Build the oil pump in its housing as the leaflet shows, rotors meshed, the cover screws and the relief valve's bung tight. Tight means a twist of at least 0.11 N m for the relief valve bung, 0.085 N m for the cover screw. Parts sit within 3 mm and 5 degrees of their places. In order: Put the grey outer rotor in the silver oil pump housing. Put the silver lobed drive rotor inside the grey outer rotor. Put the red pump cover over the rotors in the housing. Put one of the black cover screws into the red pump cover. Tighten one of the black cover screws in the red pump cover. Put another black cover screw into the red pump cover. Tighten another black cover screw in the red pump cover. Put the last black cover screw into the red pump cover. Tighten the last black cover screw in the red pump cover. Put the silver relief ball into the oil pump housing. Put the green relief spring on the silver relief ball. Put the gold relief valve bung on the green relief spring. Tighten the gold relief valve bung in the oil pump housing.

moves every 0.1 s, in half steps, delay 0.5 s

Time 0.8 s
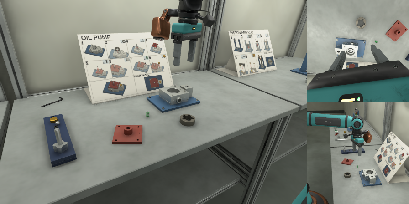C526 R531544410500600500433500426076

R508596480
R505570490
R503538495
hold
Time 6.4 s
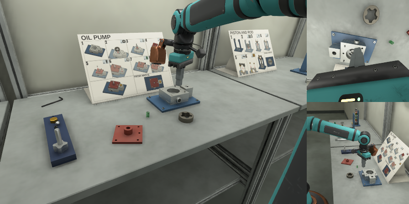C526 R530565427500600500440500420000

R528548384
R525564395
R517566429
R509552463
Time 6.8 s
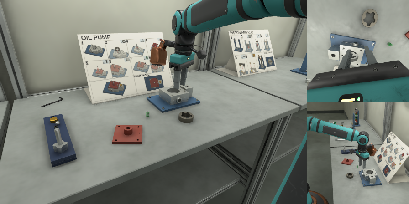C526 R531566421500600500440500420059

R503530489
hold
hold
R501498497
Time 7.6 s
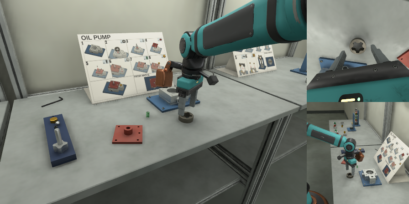C526 R536580402500600500440500420076

R501526497
R499526498
R499522498
R500516500
R502508499
hold
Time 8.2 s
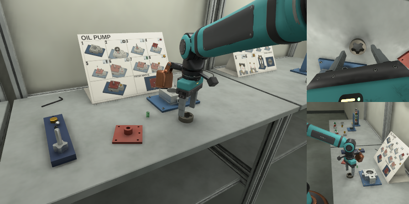C526 R536582401500600500440500420076

R501500497
R501498497500500500460
R499498498500500500460
R499498498500500500460
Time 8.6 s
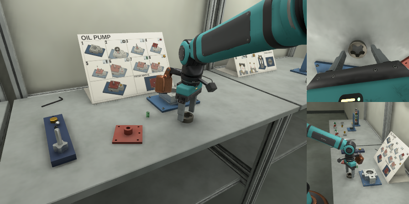C526 R536586402500600500440500420076

R499498498500500500490
R501498497500500500490
R501498497500500500490
hold
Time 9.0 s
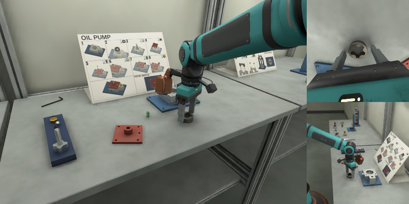C526 R536587402500600500440500420055

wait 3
R501486502
R499470509
R495442525502496499500
R491420545502494499500
R485404566500490500500
R481404586500488500500
R475428605500486500500
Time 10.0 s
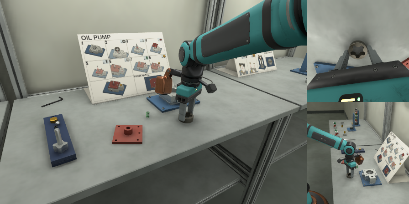C526 R536586402500600500440500420055

R470458617500484500500
R468494617500486500500
R470516608500488500500
R479524578502492499500
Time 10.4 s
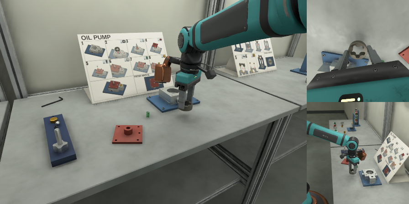C526 R534573410500600500443500418055

R486522549502494499500
R493510519
R497502505
hold
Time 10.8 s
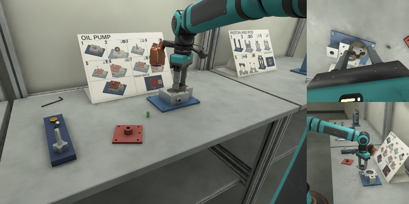C526 R529567430500600499450500413055

hold
R499498498502500506500
R497500499506500513500
R497502499511500520500
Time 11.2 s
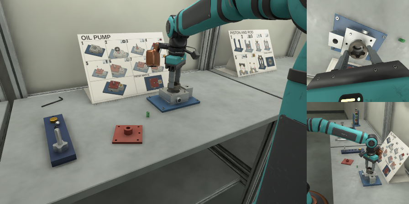C526 R527570439501600500453500412055

R497504499513500521500
R499504498511500520500
R499506498
R501506497
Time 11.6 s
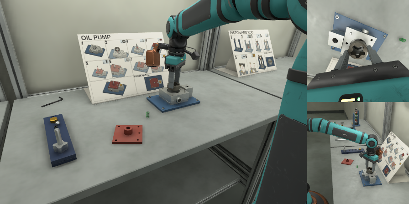C526 R526571439498600501453500412055

R503502497
R506500494
R506498494
R504498494499500496500
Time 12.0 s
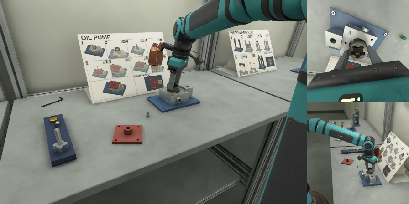C526 R526572440486599507453500412055

R503500497494500489500
R499500498493500483500
R497502499489500480500
R497500499492500482500
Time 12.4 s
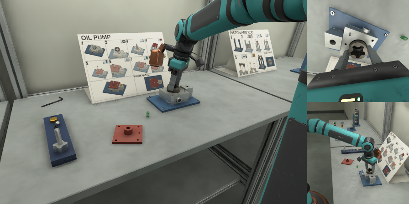C526 R527573439486599507453500412055

R497500499493500485500
R499504498495500491500
R499506498499500496500
R499506498501500502500
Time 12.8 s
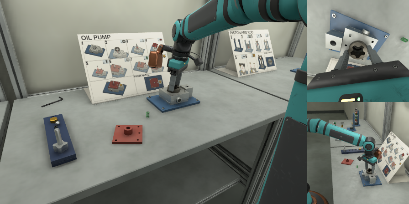C526 R527574439494600503453500412055

R499504498
R499504498
hold
hold
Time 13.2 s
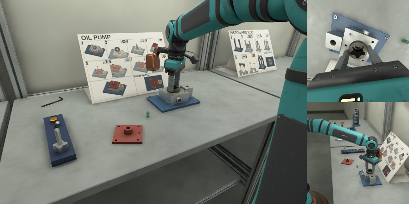C526 R527575439501600499453500412055

hold
R499498498502500499510
R499498498500500500508
hold
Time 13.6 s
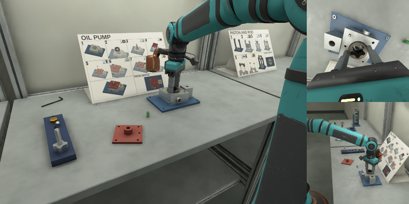C526 R527576439500600500453500412055

R501498497500500500500
hold
hold
hold
R499484498
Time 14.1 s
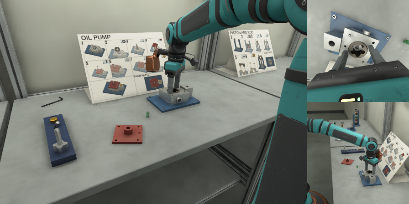C526 R526576439500600500453500412063

R496468495
R486444483
R472430465500500500471
R447424439
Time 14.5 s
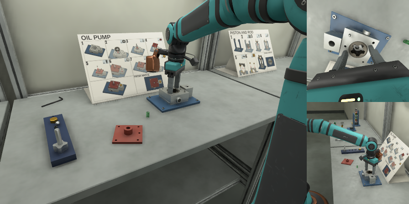C526 R527576439500600500453500412063

R424430415
R406442398500498500500
R401454389
R398464386
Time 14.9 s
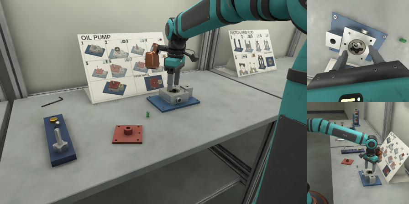C526 R524569437500600500453500412063

R398470386
R396476386
R396480384
R396486384
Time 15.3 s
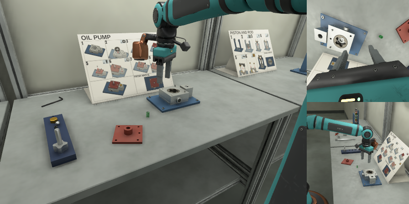C526 R510558422501600501454501411042

R396490384
R394494385
R394496385
R396500384
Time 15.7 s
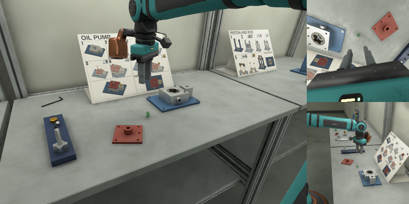C526 R492554402501600501454501411034

R396504384
R396510384
R396516386
R403526393499498503500
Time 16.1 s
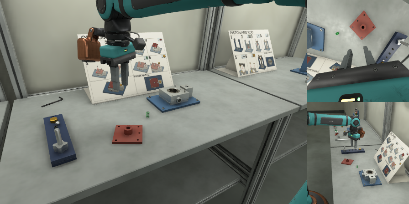C526 R473553383501600501454501411034

R412536402
R438542430
R463540457
R486526483
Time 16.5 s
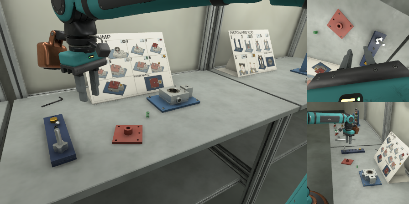C526 R455554363501600501454501411034

hold
R499504498
hold
hold
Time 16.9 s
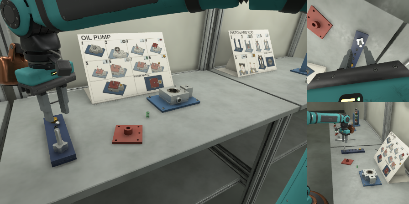C526 R442561350501600501455501411034

R502498499
hold
hold
R503496501
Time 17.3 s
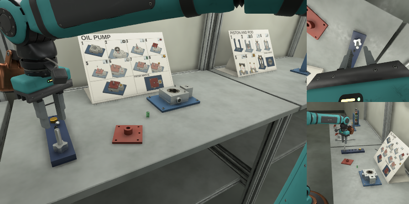C526 R442563349500600500455500411034

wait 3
R503510501
R504522501
R504536501
R503540501
R503540501
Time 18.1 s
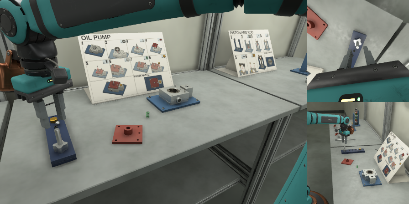C526 R442563349500600500455500411034

R502538499
R502528499
R502520499
R502510499
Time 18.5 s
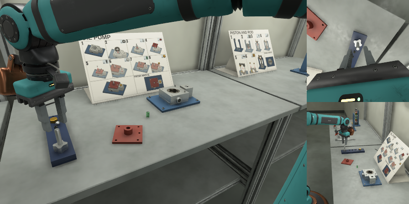C526 R442567350500600500455500411034

hold
hold
R502498499500500500466
hold
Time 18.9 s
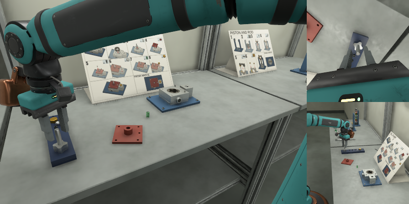C526 R442574350500600500455500411034

hold
hold
hold
hold
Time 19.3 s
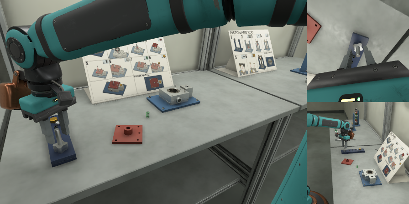C526 R442575350500600500455500411033

R503484501
R505470503500502500500
R514446512500504500500
R528432527500508500500
R553426554500514500500
R574428579500518500500
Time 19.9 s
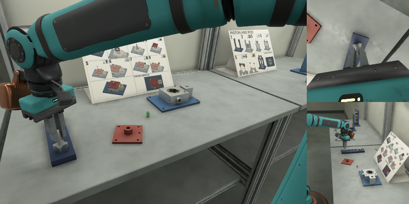C526 R442575350500600500455500411011

R592440597500518500500
R598450603502518499500
R603462606502518499500
R604470607502518499500
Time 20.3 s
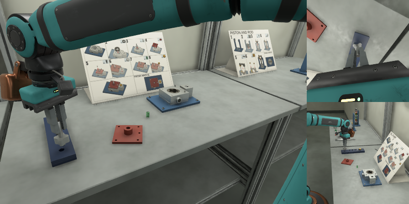C526 R445566353500600500452500412011

R604474609502518499500
R604478609501518497500
R604482609501520497500
R605488611501520497500
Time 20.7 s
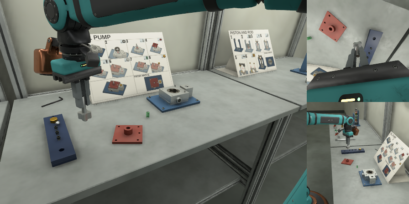C526 R460556369499600499443499418011

R605492611501518497500
R605494611502518499500
R604498609502518499500
R606502609502520499500
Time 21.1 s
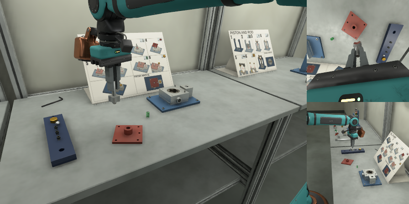C526 R478552387499600499434499425011

R606506609501518497500
R604510609501518497500
R602520608501518497500
R596530602501518497500
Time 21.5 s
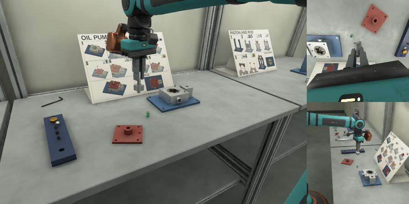C526 R496551407499600499426499433011

R578540580501516497500
R553546554501512497500
R528542527
R512536511
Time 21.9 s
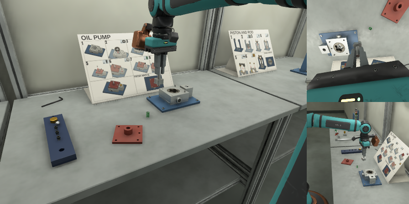C526 R514552426499600500419499442011

hold
R501508497
hold
hold
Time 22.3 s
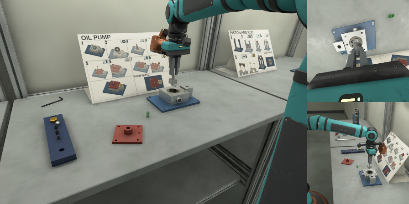C526 R527560439500600500414500450011

hold
hold
hold
R497496497
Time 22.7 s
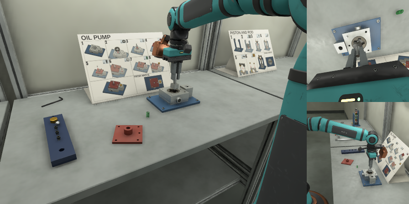C526 R527564440500600500413500450011

hold
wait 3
R501498496
R501502496
R501508496
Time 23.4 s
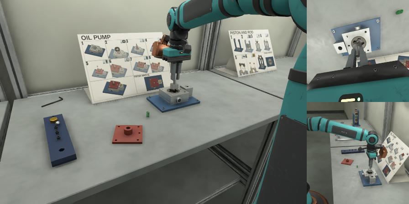C526 R527564440500600500413500450011

R501510496
R501510496
R499508496
R499506498
R499504498
R501504497
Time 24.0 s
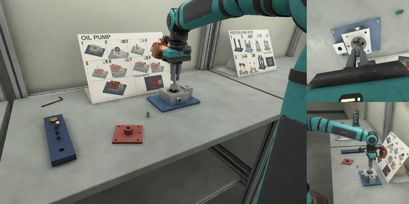C526 R527565440500600500413500450011

R501504497
R501506497
R499508498
R499510498
